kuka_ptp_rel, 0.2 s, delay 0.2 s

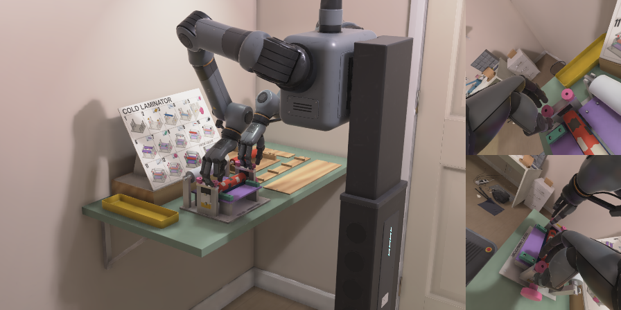R joints 81 71 -128 114 -27 12 84, 384 -122 127, -1 -1 -100, 9 100 -1, 32, tips 17 22 123, 26 71 124, 6 71 125, -13 40 66. L joints 105 18 -129 97 -81 70 -7, 387 89 127, 0 0 -100, -9 -100 1, 32, tips 17 -23 123, 26 -71 125, 6 -71 125, -13 -40 66. Torso joints 760. Base. Camera -740 1518 799, 56 -77 -31, -80 -59 0

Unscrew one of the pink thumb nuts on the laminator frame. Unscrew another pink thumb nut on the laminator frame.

R: PTP_REL {A1 -8.07, A2 -0.36, A3 5.38, A4 6.93, A5 9.11, A6 -23.66, A7 6.02}
R: GRIP(32.3)
L: PTP_REL {A1 4.10, A2 -2.42, A3 -2.60, A4 7.37, A5 -16.38, A6 -6.28, A7 -2.69}
L: GRIP(32.3)
SET_torso({t1 1.3})
